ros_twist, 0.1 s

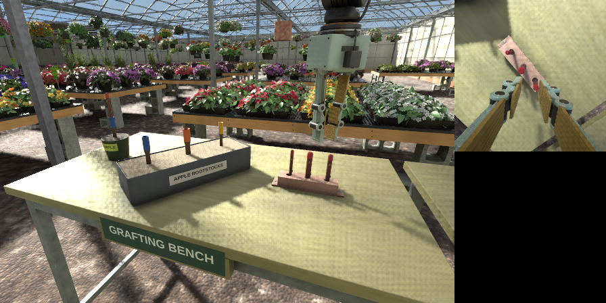R 1029 -364 981, -1 1 -100, 69 -72 -1, 34. Camera 335 -364 1173, 86 37 -36, 39 -92 -2

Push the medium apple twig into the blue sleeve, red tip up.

twist: {linear: {x: -0.006, y: -0.055, z: -0.071}, angular: {x: -0.01, y: 0.00, z: 0.42}}
gripper: {position: 0.034}
